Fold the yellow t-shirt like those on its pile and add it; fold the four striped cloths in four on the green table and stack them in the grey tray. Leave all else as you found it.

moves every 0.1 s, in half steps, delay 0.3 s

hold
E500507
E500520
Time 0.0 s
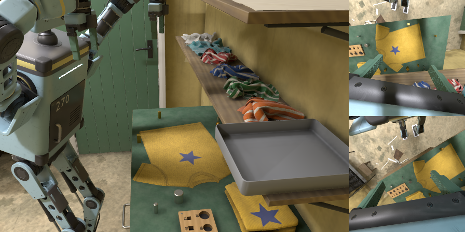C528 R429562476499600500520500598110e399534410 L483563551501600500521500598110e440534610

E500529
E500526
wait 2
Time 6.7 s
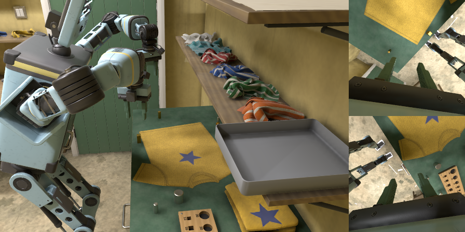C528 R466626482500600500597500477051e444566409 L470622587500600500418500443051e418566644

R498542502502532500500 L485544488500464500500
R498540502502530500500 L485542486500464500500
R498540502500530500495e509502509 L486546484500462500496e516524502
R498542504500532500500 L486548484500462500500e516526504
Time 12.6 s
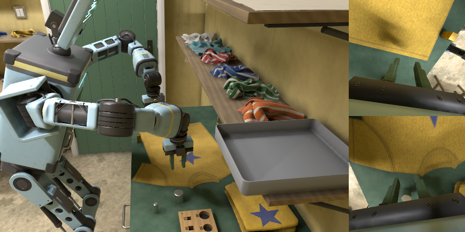C528 R505678476500600500596500527035e461592420 L474678582500600500405500469035e435590639

hold
R500512500 L500512500
R500526500 L500526500
R502542498 L500540498
R504550498 L502550498500502498500e516520486
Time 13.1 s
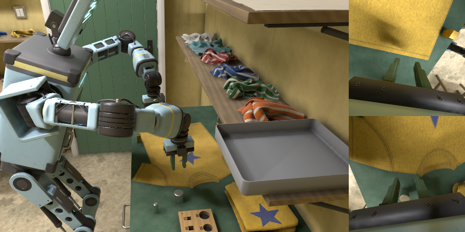C528 R505678476500600500596500530035e461592420 L474678582500600500405500470035e435590639

R504556498 L500556498e516526486
R504554500 L500552498e509538495
R502542500498502498500 L500544500e504542498
R502530500 L500532500e502532500
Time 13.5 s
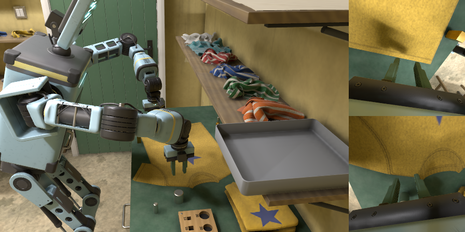C528 R506686476500600500596500529035e463597422 L474687582500600500404500471035e437594638

R502514500500500500500 L500516500e500516500
R500506500 Le500506500
hold
R498502500
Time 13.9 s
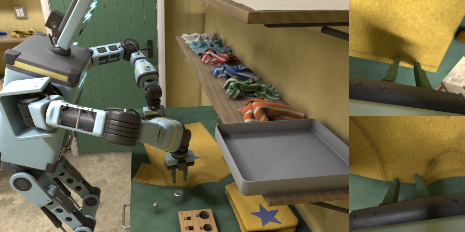C528 R507696476501600499596500528035e464602424 L474696582500600500404500471035e438601637

hold
R500502500 L500502500
R500506500 L500504500
R500506500 L500506500
